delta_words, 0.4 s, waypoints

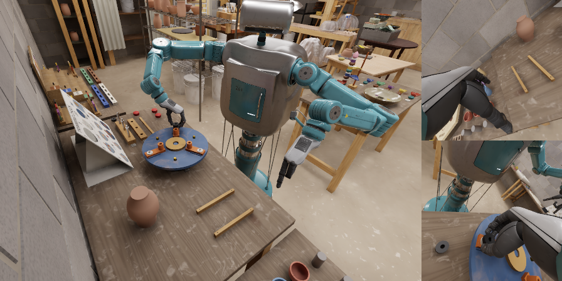R -152 587 892, -2 100 1, 97 2 -22, 24, tips 15 25 124, 24 63 125, 6 65 126. L 263 494 475, 0 100 1, 65 0 76, 72, tips 15 12 123, 16 -106 124, 6 -44 74. Base. Camera 706, 2 61 79, 100 -3 0

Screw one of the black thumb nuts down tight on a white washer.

R left 1 tipnear 1 cw 44 close 17t501514497i499494498m500490497 L right 0 close 1t500499501i500501500m500500501 B500500500
